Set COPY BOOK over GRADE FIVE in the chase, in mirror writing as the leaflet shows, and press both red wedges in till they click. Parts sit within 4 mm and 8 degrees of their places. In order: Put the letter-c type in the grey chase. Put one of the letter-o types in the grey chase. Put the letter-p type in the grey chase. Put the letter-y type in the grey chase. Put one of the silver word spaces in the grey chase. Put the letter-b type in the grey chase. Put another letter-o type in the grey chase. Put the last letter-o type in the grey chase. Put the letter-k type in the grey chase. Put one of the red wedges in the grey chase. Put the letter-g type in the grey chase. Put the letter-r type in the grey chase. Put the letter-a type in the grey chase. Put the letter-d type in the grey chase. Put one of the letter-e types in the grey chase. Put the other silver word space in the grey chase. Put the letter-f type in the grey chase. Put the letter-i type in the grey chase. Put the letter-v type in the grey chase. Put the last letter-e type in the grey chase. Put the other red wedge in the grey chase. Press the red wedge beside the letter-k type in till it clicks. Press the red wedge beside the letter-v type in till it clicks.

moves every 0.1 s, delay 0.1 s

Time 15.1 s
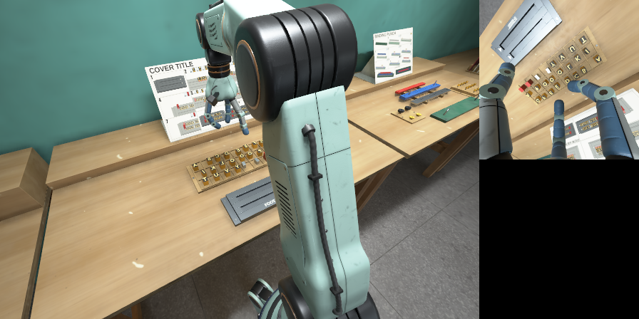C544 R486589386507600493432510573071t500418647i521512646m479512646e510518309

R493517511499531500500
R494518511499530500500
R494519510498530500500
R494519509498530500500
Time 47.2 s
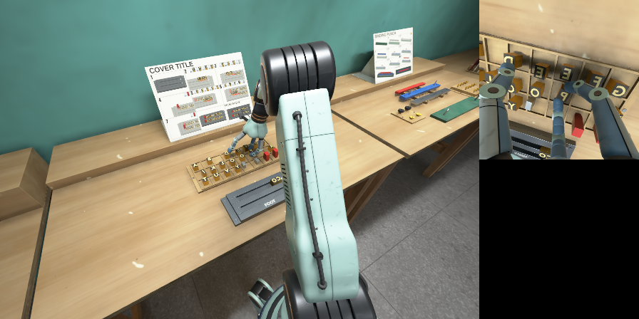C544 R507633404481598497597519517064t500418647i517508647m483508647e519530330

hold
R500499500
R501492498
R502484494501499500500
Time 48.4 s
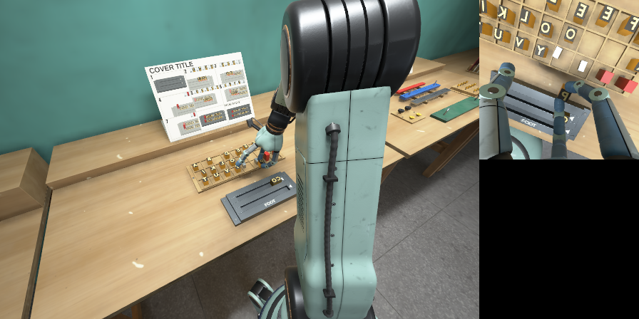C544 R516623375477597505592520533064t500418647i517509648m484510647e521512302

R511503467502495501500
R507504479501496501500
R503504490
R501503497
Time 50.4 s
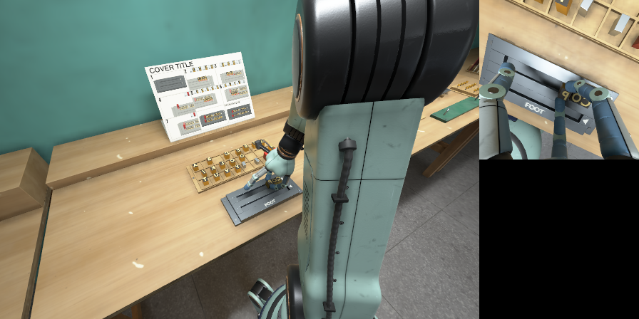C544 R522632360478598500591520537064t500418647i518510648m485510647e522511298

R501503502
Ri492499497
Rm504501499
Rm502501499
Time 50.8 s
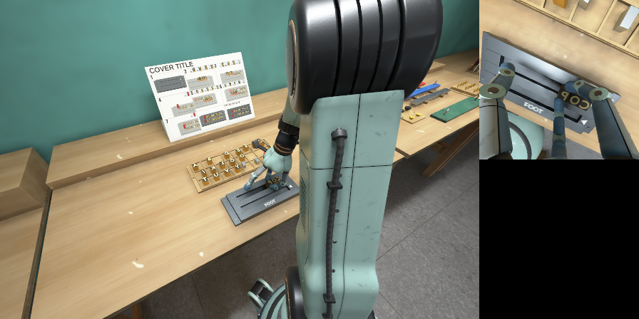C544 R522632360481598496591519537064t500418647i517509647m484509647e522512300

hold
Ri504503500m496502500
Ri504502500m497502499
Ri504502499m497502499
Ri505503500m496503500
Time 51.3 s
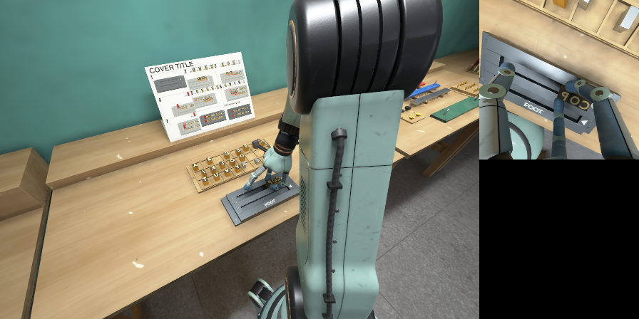C544 R522632360481598496591520537066t500418647i519510647m483510646e522512300

Ri505504501m496503501
Ri502502502m496502502
Ri499501501m498501502
Ri496499501
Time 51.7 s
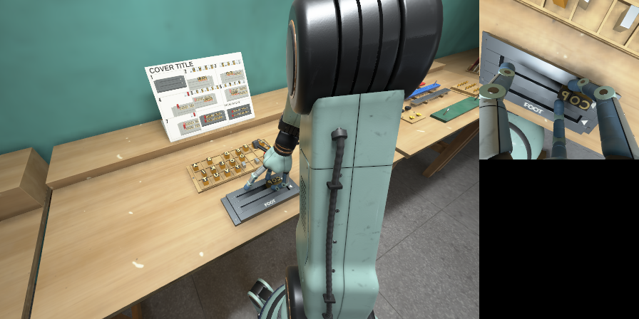C544 R522632360481598496591520537071t500418647i522512647m480511645e522512300

Ri496499501m500500502
Ri496499501
Ri496499500
R499502500i497500499m499502501
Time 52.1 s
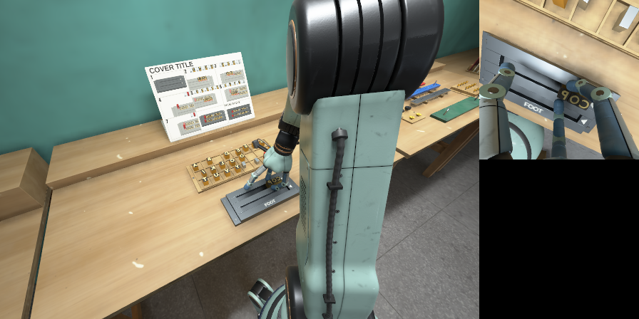C544 R522632360481598496591519537069t500418647i520510648m480511647e522512300

hold
R499501500i503501499m499501499
R498493501500501500500i504501499m498502499
R496484503i504501499m497502499
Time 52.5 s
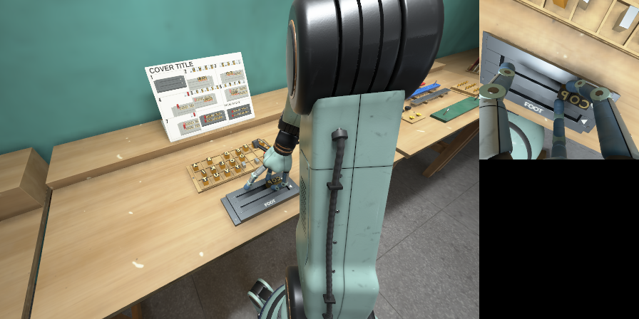C544 R522632360481598496591519536069t500418647i519511648m480511647e522512300

R487478512499502500500i502501500m499501500
R476479522499503500500i500501500
R467486530499504500500
R463494533499504500500
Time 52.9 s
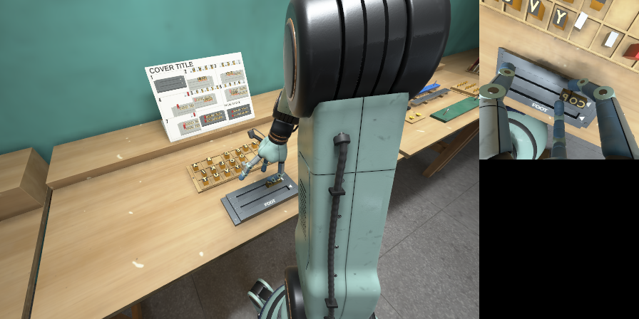C544 R515623367481598496593519533073t500418647i522512647m478513646e520512300

R462501532499504500500
R465507529499503500500
R473511520499503500500
R483512510
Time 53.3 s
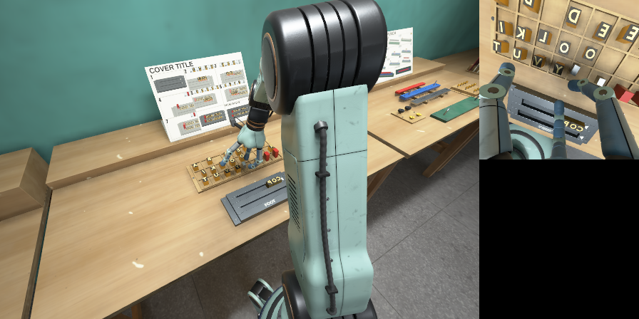C544 R499625380482598494594518527072t500418647i522512647m478513646e516517311

R492509504
R497505501
R499502500
hold
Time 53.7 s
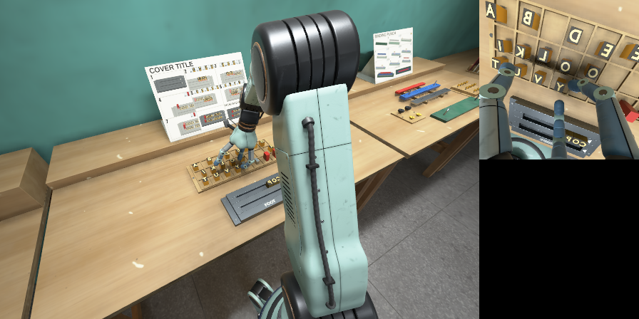C544 R496628382482598495595519526072t500418647i522512647m478513646e515519313

hold
R497505498
R494510496500501501500
R494511497
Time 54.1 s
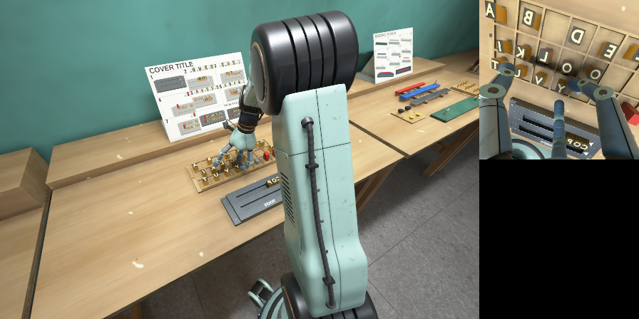C544 R495629381482598495595519526072t500418647i522512647m478513646e515519313

R496509498
R497507499
R498504500
hold
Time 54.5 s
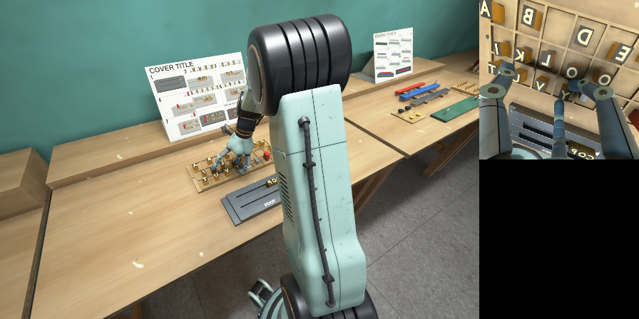C544 R493633380481598495595520525072t500418647i522512647m478513646e514520314

hold
Ri499500499
hold
Ri496498500m503498501
hold
Ri496498501m503498501
Ri496497500m505497500
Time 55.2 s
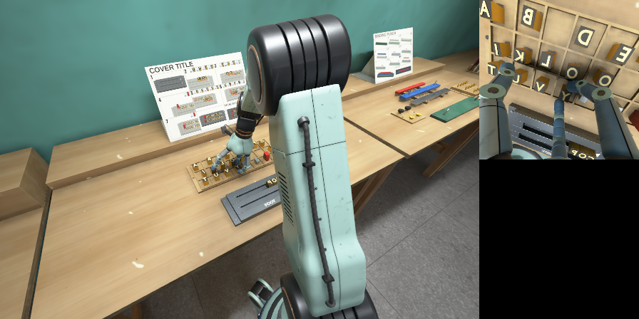C544 R493633380481598495595520525068t500418647i519511647m481511647e514520314

hold
Ri495497499m505497499
Ri493497497m507497497
Ri491497496m509497496
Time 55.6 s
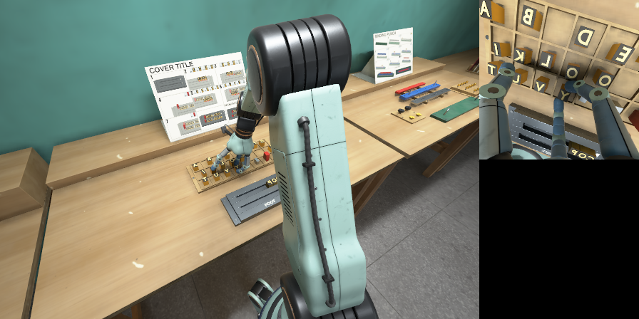C544 R493633380481598495595520525065t500418647i517509648m483509648e514520314

Ri491498496
Ri490499496m510499496
R500500500i490500496m511500496
Ri490501496m511501496
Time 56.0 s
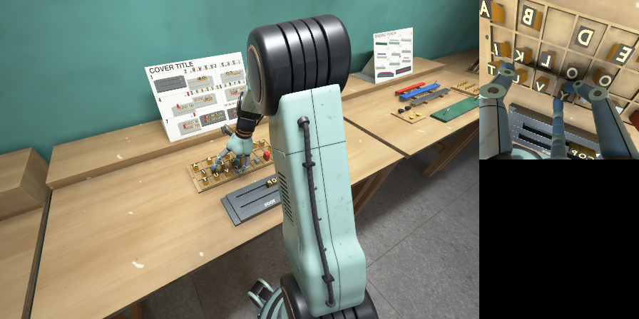C544 R493633380481598495595520525063t500418647i516508647m483508647e514520314

hold
R500499500
R501492499501499500500
R504484496502499500500
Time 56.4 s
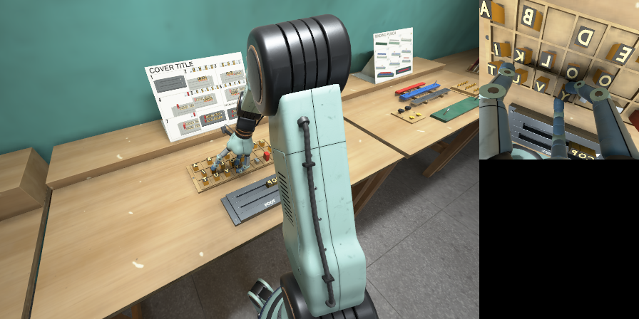C544 R493633380481598495595520526064t500418647i516510647m484509647e514520314

R513480487504499501500
R523481478505498501500
R531487471505498501500
R535493468505498501500
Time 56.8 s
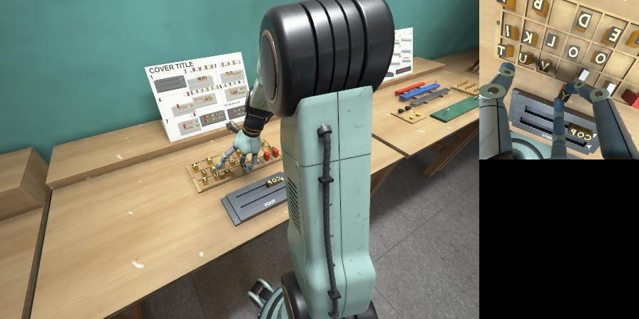C544 R502625372479598502594519530064t500418647i516511647m484509647e518513301

R536497467505497502500
R533500469505497501500
R525503477503498500500
R516504485502499500500
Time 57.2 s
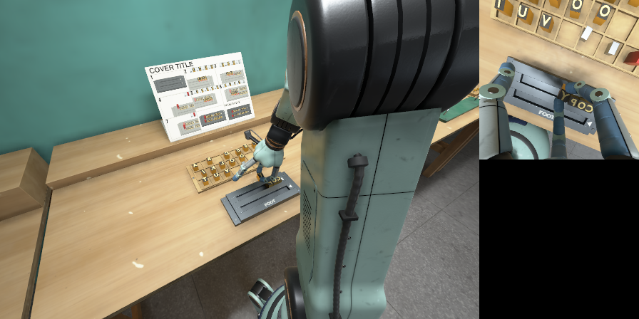C544 R515624361477597508592519534064t500418647i516511647m484509647e520509290

R507504493
R502503498
hold
hold
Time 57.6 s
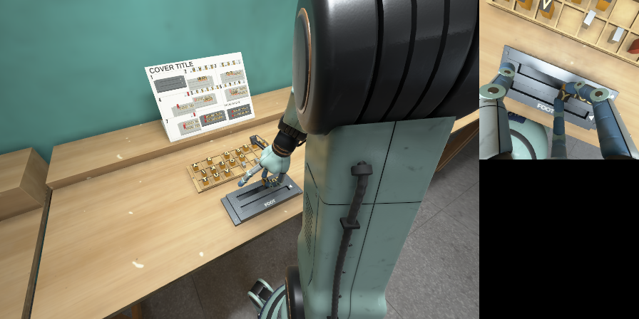C544 R517626358476597509592519535064t500418647i516511647m484509647e520508287

R500500500
hold
R501501500501499500500
R501505499503496502500
R501509499505493503500
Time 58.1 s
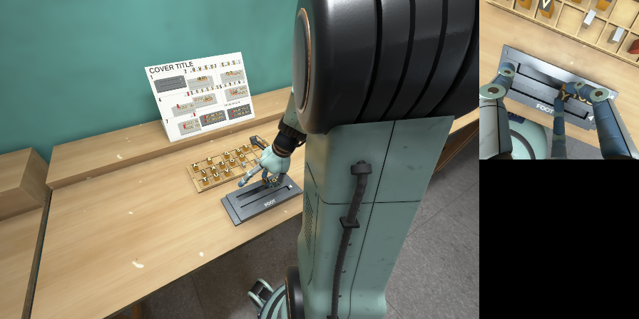C544 R518626358475596510591520537064t500418647i516511647m484509647e520508288

R501510499504494502500
R501507500
R500505500
R500503499
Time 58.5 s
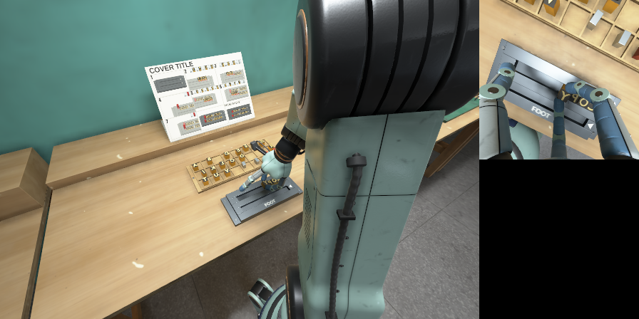C544 R518630357473596512588520543064t500418647i516511647m484509647e521509290

R501502498
R502501497499500500500
R500501499495500498500
R498502502491500495500
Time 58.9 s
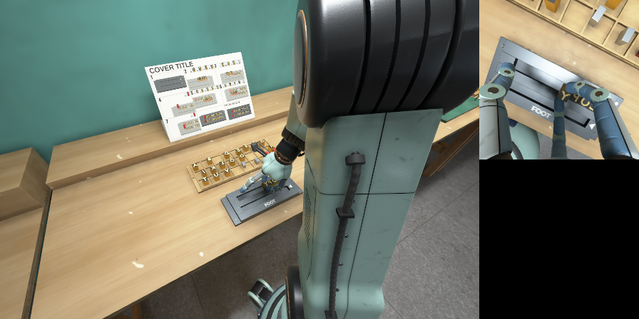C544 R518630357474596509588520542065t500418647i517511647m484510647e521509291

R498504504488500493500
R499505505488500493500
R500504504492500496500
R501503503
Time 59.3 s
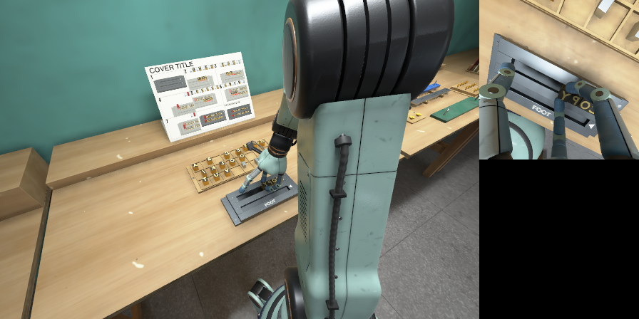C544 R518632358482598495590518540065t500418647i517511647m484510647e520511297

hold
R500501500i492499497m507500498
hold
hold
R499494500
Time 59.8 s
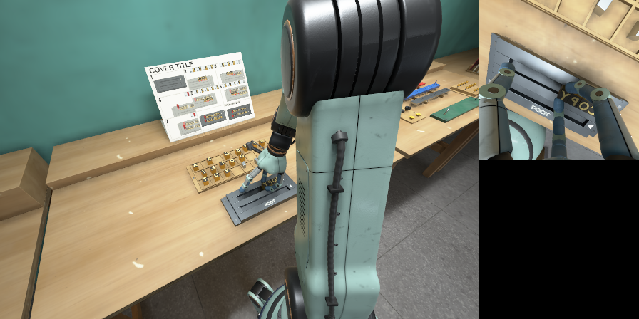C544 R518632358482598494590519539064t500418647i517510647m484509647e520512299

R498488499
R499490499
hold
hold
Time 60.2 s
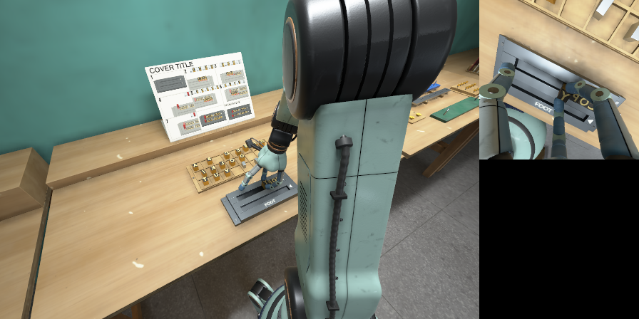C544 R518629358482598494590519539065t500418647i517511647m484509647e520511297

hold
R499500499501500500500
R500500499503499501500
R500500499
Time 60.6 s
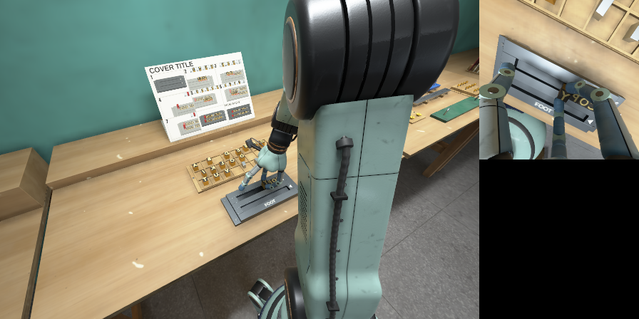C544 R518629358482598496590518540065t500418647i517511647m484509647e520510296

R500501500
R500503500
hold
R501502498
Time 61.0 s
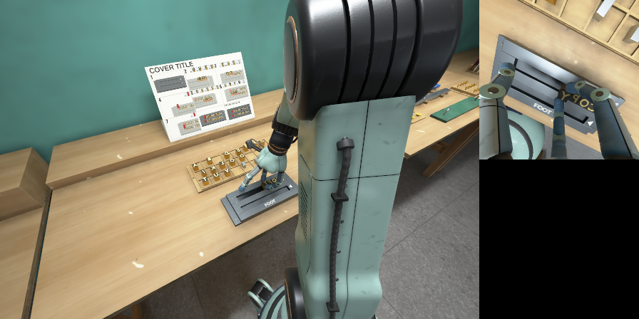C544 R518630358481598496589519541065t500418647i517511647m484509647e520511296

R502501497
R501501499495500498500
R499503502490500495500
R498504504488500493500
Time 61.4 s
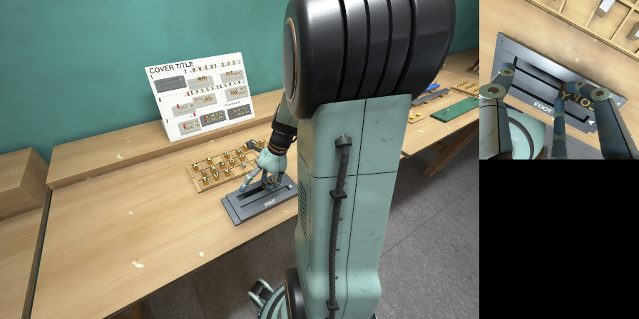C544 R518631358485598490590518540065t500418647i518511647m485510647e520512299

R499504504488500493500
R500503503492500496500
R500503502
hold
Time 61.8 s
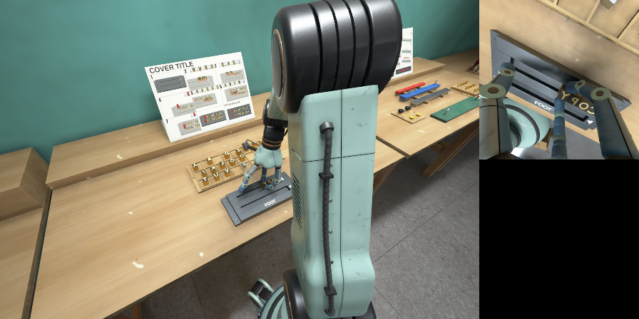C544 R518632359491597478591517538064t500418647i517510646m484509647e519514306

R500501500i494500498
hold
hold
Ri504503500m497502499
Ri504502499
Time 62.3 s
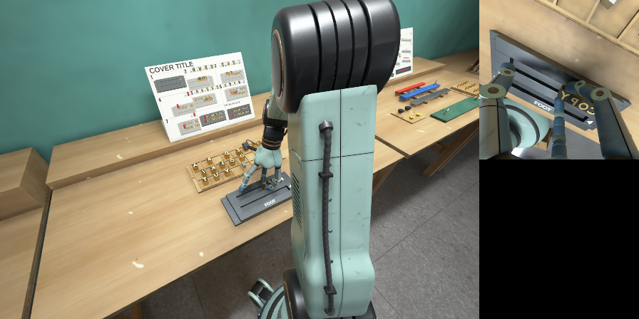C544 R518632359491597479591517538065t500418647i517510646m483510647e519515306

Rm497502499
Ri505503501m496503500
Ri506503502m497502501
Ri504503502m498501501
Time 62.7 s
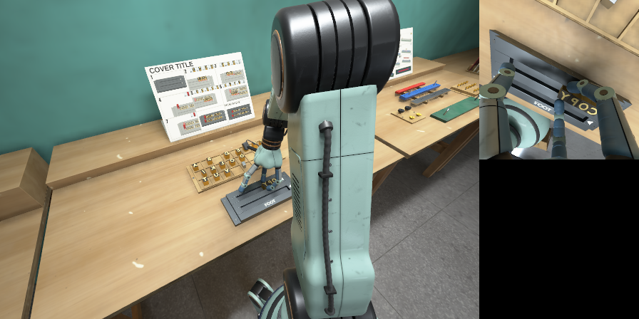C544 R518632359491597478591517538070t500418647i520512645m480512646e519515306

Ri502502502m500500501
Ri500501501
Ri499500501
Ri498499501
Ri498499501
hold
R500499500i501501502
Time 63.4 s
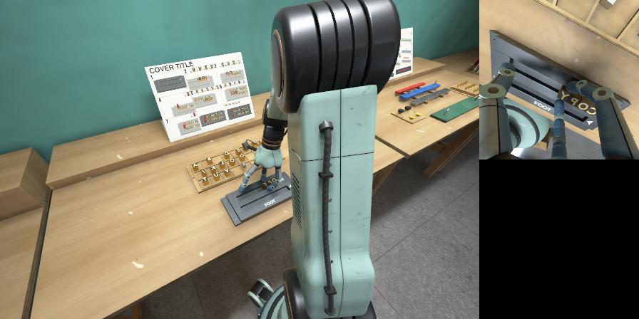C544 R518632359491597479591517538069t500418647i518511646m479513647e519515306

R500492501500499500500i503502502
R500485505501498501500i505503501
R499483518503497502500i503501499
R499485532504497503500i501500499m500500499
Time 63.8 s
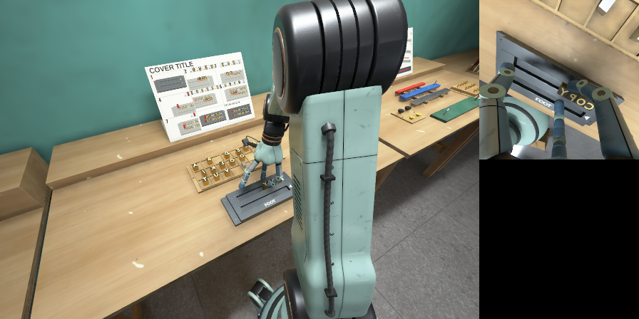C544 R517627363490598481590517541072t500418647i521513647m479513647e520514305

R498491543504496503500
R497497548505495503500
R496502549505495503500
R496505544505496503500
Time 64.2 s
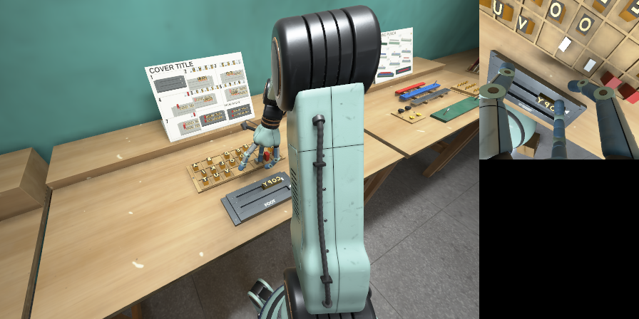C544 R516625380487598485587518547071t500418647i521512647m479512647e520518313

R496507532505497503500
R496509519504498502500
R497507508
R498505502501500501500
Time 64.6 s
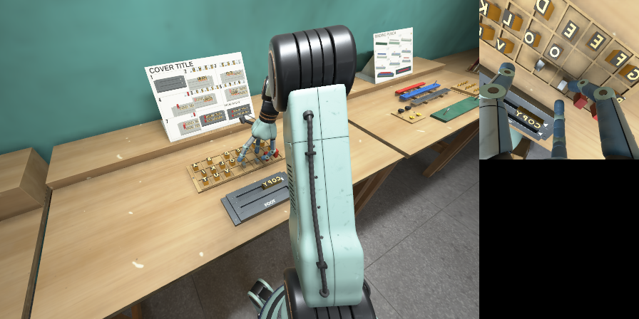C544 R515628392484598490584519551071t500418647i521512647m479512647e521524323

hold
hold
hold
R498505499500499500500
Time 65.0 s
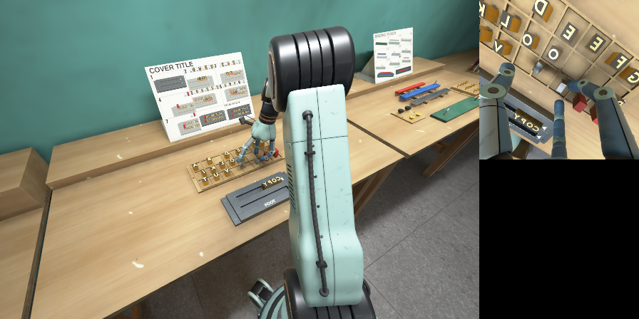C544 R514629392484598490584519551071t500418647i521512647m479512647e521524323

R495510498500498500500
R495511498
R497509498
R498506498
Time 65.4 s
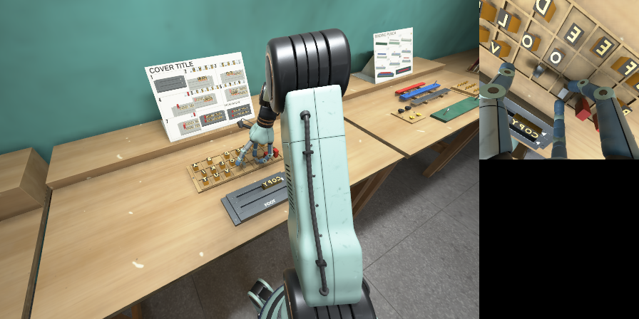C544 R513633391484598490583519553071t500418647i521512647m479512647e520525324

R499504499
R499502500
hold
hold
hold
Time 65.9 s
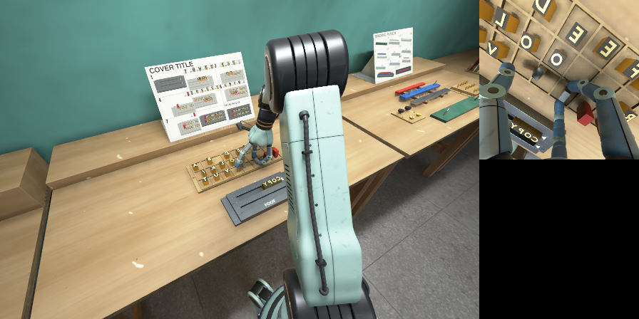C544 R512634391484598490583519553071t500418647i521512647m479512647e520525324

Ri496498501m503498501
hold
Ri496497500m504497500
Ri496497499m505497499
hold
Ri496498499m505497499
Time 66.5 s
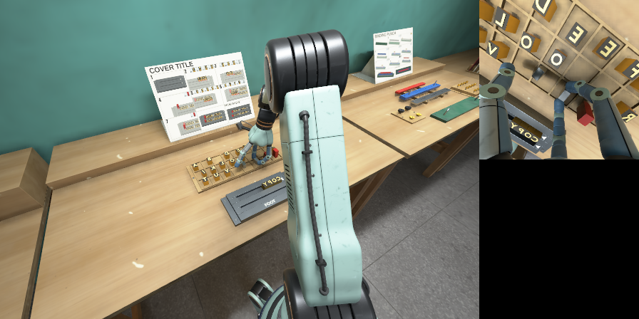C544 R512634391484598490583519553066t500418647i518510647m482510647e520525324

Ri494498498m506497498
Ri492498497m507498498
Ri491498496m508498497
Ri490499496m509499497
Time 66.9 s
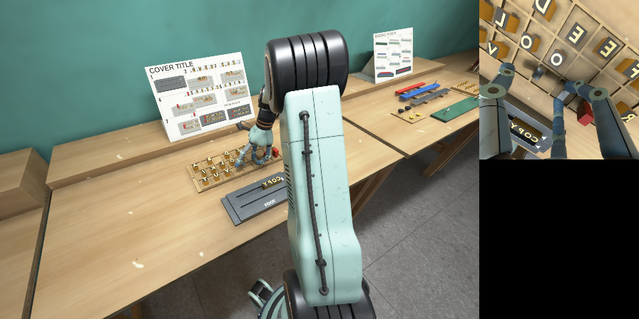C544 R512634391484598490583519553064t500418647i517508647m483508647e520525324

Ri490500496m510500496
hold
R500499500
R500491498
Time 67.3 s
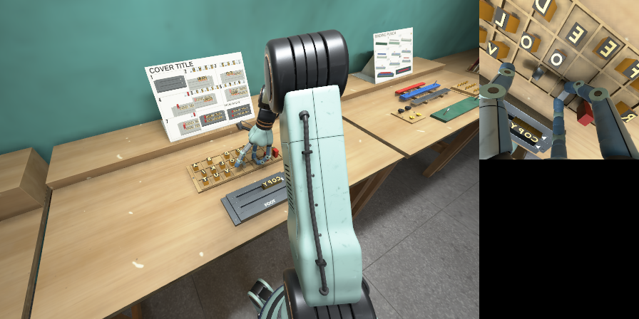C544 R512634391484598490583519553063t500418647i516509647m484509647e520525324

R501483494502501501500
R502480480503502502500
R502481466504502503500
R503487456505502503500
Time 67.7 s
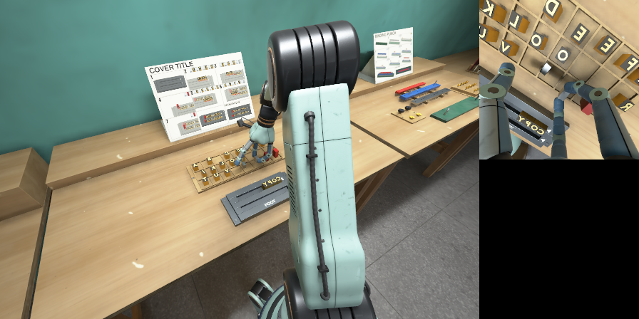C544 R512628387482598493583519552064t500418647i516509647m484509647e520521318

R503493450505502503500
R503497449505502503500
R503500453504502502500
R503502464503502502500
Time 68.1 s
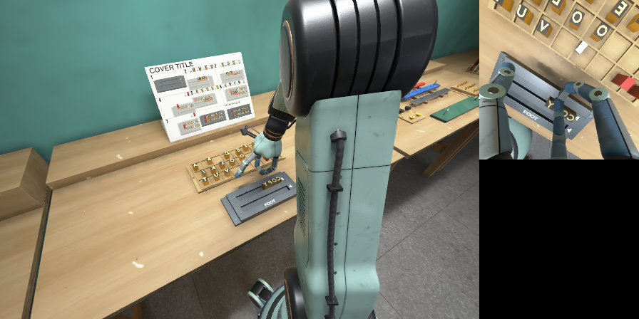C544 R514624364477597503584519551064t500418647i516509647m484509647e520509292

R501503478502501501500
R501504489
R500504496
R500502500
